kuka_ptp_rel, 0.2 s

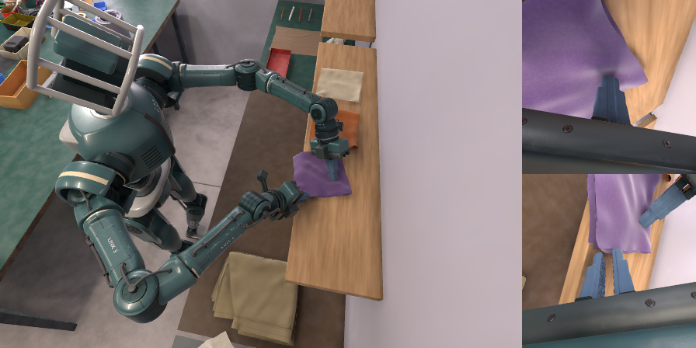R joints 101 45 -99 102 79 -37 -67, 584 -89 1174, 58 53 -61, 45 41 79, 11. L joints 93 12 -82 49 100 -65 -92, 671 6 1169, 32 -50 -81, 70 -45 55, 0. Torso joints 498. Base. Camera 526 -489 1929, -9 52 -85, 99 17 0

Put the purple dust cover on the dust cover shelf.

R: PTP_REL {A1 -0.04, A2 1.39, A3 0.07, A4 1.18, A5 -0.64, A6 0.19, A7 0.22}
L: PTP_REL {A1 -0.01, A2 0.04, A3 0.00, A4 0.08, A5 -0.01, A6 0.02, A7 0.03}
